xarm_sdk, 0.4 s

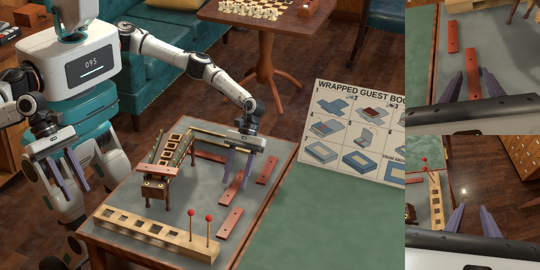R 533 -391 252, 61 -6 -79, -9 -100 0, 42. L 669 124 28, 16 -60 -78, -97 -26 0, 54. Base. Camera 1513 -1022 1196, -54 63 -57, 76 64 -1
right.set_servo_cartesian([533.1, -391.3, 252.3, 179.8, -37.8, -5.1])
right.set_gripper_position(276)
left.set_servo_cartesian([669.1, 123.8, 27.6, 179.9, -38.4, -75.0])
left.set_gripper_position(356)
base.move(0.0, 0.0, 0.0)

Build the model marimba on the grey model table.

left.set_servo_cartesian([669.2, 123.7, 17.8, 179.9, -38.3, -75.0])
left.set_gripper_position(163)
